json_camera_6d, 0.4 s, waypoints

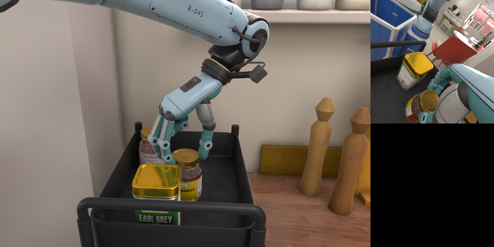R 0 62 595, -1 92 39, -94 12 -31, 50, tips 21 21 148, 29 89 149, 7 89 148, -12 51 67, -26 49 61. Camera 1069, 0 -92 -38
{"arm": {"position": [0.000, 0.062, 0.595], "rotation": [0.337, 0.365, -0.868, -0.941, 0.124, -0.314], "gripper": 0.050, "thumb": [0.021, 0.021, 0.148], "index": [0.029, 0.089, 0.149], "middle": [0.007, 0.089, 0.148], "ring": [-0.012, 0.051, 0.067], "little": [-0.026, 0.049, 0.061]}}

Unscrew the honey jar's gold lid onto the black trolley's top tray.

{"arm": {"position": [0.006, 0.053, 0.591], "rotation": [0.345, 0.367, -0.864, -0.938, 0.120, -0.324], "gripper": 0.035, "thumb": [0.021, 0.058, 0.138], "index": [0.027, 0.070, 0.145], "middle": [0.007, 0.072, 0.143], "ring": [-0.012, 0.051, 0.067], "little": [-0.025, 0.049, 0.061]}}
